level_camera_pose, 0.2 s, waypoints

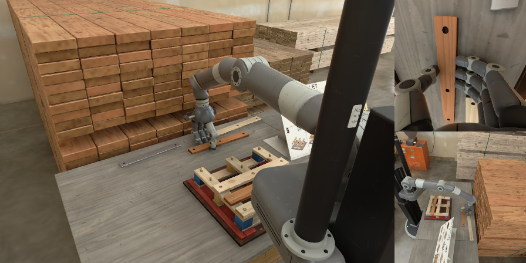R 41 689 1155, 10 98 -17, -50 20 84, 34, tips 0 -59 177, 30 -2 168, 0 -2 168, -30 -2 169. Base. Camera 701, 0 48 88, 100 0 0
R510672539510598483450520584034t500500500i500500500m500500500r500500500 B500500500

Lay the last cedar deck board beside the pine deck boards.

R510662539510598483449520584020t500519499i500492496m500494496r500494497
